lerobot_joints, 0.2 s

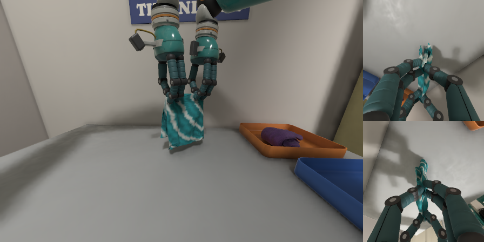R joints 116 34 -77 64 -77 89 14, 575 -4 175, -3 9 -100, -75 -66 -4, 0, tips 0 -7 145, 12 6 146, -12 5 147. L joints 129 52 -98 96 -71 73 108, 515 69 175, 8 -4 -100, 75 67 3, 0, tips 0 9 145, 12 -10 146, -12 -7 147. Torso joints 427. Base. Head 6 17. Camera 195 9 207, 95 10 -29, 10 -99 0
{"right_j1.pos": 116.0, "right_j2.pos": 34.1, "right_j3.pos": -76.6, "right_j4.pos": 64.5, "right_j5.pos": -77.3, "right_j6.pos": 89.5, "right_j7.pos": 14.4, "right_grip.pos": 0, "right_thumb_x.pos": 0.0, "right_thumb_y.pos": -7.3, "right_thumb_z.pos": 144.9, "right_index_x.pos": 11.5, "right_index_y.pos": 6.3, "right_index_z.pos": 145.9, "right_middle_x.pos": -11.5, "right_middle_y.pos": 5.2, "right_middle_z.pos": 147.0, "left_j1.pos": 129.0, "left_j2.pos": 51.9, "left_j3.pos": -97.9, "left_j4.pos": 96.2, "left_j5.pos": -70.8, "left_j6.pos": 72.7, "left_j7.pos": 108.5, "left_grip.pos": 0, "left_thumb_x.pos": 0.0, "left_thumb_y.pos": 8.7, "left_thumb_z.pos": 145.2, "left_index_x.pos": 11.5, "left_index_y.pos": -10.4, "left_index_z.pos": 146.5, "left_middle_x.pos": -11.5, "left_middle_y.pos": -6.7, "left_middle_z.pos": 147.3, "t1.pos": 427.3, "forward.pos": 0.0, "left.pos": 0.0, "turn_left.pos": 0.0, "pan.pos": 5.8, "tilt.pos": 17.1}

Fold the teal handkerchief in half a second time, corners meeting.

{"right_j1.pos": 115.7, "right_j2.pos": 33.9, "right_j3.pos": -76.7, "right_j4.pos": 63.9, "right_j5.pos": -77.2, "right_j6.pos": 89.7, "right_j7.pos": 13.9, "right_grip.pos": 0, "right_thumb_x.pos": 0.0, "right_thumb_y.pos": 7.5, "right_thumb_z.pos": 137.0, "right_index_x.pos": 11.5, "right_index_y.pos": -4.7, "right_index_z.pos": 140.8, "right_middle_x.pos": -11.5, "right_middle_y.pos": -8.3, "right_middle_z.pos": 140.8, "left_j1.pos": 128.8, "left_j2.pos": 51.7, "left_j3.pos": -98.0, "left_j4.pos": 96.4, "left_j5.pos": -71.0, "left_j6.pos": 72.4, "left_j7.pos": 108.8, "left_grip.pos": 0, "left_thumb_x.pos": 0.0, "left_thumb_y.pos": -7.9, "left_thumb_z.pos": 137.0, "left_index_x.pos": 11.5, "left_index_y.pos": 1.7, "left_index_z.pos": 141.5, "left_middle_x.pos": -11.5, "left_middle_y.pos": 7.6, "left_middle_z.pos": 140.8, "t1.pos": 427.3, "forward.pos": -0.1, "left.pos": -0.1, "turn_left.pos": 0.0, "pan.pos": 5.8, "tilt.pos": 17.1}
